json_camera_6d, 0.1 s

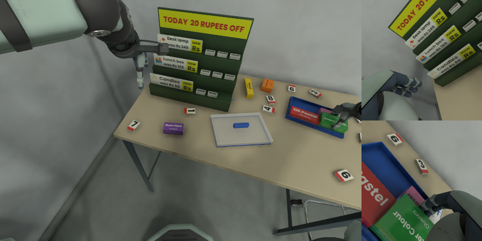R 615 0 664, -1 61 79, 50 -68 53, 57, tips 12 3 105, 20 73 106, 5 72 104, -8 35 49. L -107 -131 469, 0 62 79, 4 79 -62, 81, tips 13 10 103, 18 -89 104, 3 -89 105, -11 -90 102. Base. Camera 567, 0 -62 -79
{"right": {"position": [0.615, 0.000, 0.664], "rotation": [-0.866, -0.404, 0.294, 0.500, -0.684, 0.531], "gripper": 0.057, "thumb": [0.012, 0.003, 0.105], "index": [0.020, 0.073, 0.106], "middle": [0.005, 0.072, 0.104], "ring": [-0.008, 0.035, 0.049]}, "left": {"position": [-0.107, -0.131, 0.469], "rotation": [0.999, -0.030, 0.023, 0.038, 0.785, -0.618], "gripper": 0.081, "thumb": [0.013, 0.010, 0.103], "index": [0.018, -0.089, 0.104], "middle": [0.003, -0.089, 0.105], "ring": [-0.011, -0.090, 0.102]}, "base": [0.000, 0.000, 0.000]}

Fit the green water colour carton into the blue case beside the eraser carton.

{"right": {"position": [0.602, -0.006, 0.655], "rotation": [-0.866, -0.405, 0.294, 0.500, -0.679, 0.538], "gripper": 0.057, "thumb": [0.013, 0.003, 0.105], "index": [0.020, 0.073, 0.106], "middle": [0.005, 0.073, 0.105], "ring": [-0.008, 0.035, 0.052]}, "left": {"position": [-0.107, -0.132, 0.469], "rotation": [0.999, -0.030, 0.023, 0.038, 0.786, -0.618], "gripper": 0.081, "thumb": [0.013, 0.010, 0.103], "index": [0.018, -0.089, 0.104], "middle": [0.003, -0.089, 0.105], "ring": [-0.011, -0.090, 0.102]}, "base": [0.000, 0.000, 0.000]}
